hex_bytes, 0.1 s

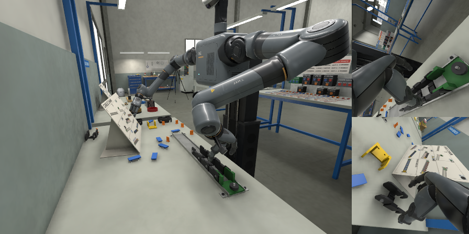R -331 331 1275, -40 91 -8, 6 -7 -100, 54, tips 17 -1 124, 28 94 125, 6 44 75, -13 40 67. L 161 317 592, -11 91 41, -88 10 -46, 54, tips 17 1 123, 28 -94 125, 6 -44 75, -13 -40 66. Base. Camera 410, -1 27 96, 100 3 0

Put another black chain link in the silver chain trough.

8047FE8018008008006FC8008008008008008008008008008008008008008008008008008006F1800800800800800800800800800800800800800800800
